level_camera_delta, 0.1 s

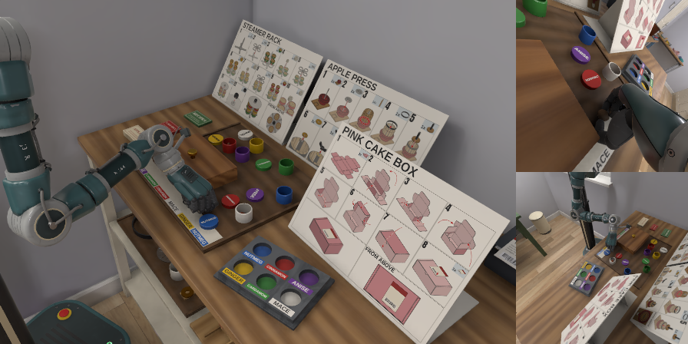R -147 807 904, 0 100 0, 89 0 -45, 9, tips 17 29 107, 18 62 108, 6 43 74, -10 40 66, -21 39 59. Base. Camera 812, 1 60 80, 100 -1 0

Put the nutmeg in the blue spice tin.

R500500500500500500499t500499499i500499499m500500500r500500500l500500500 B500500500
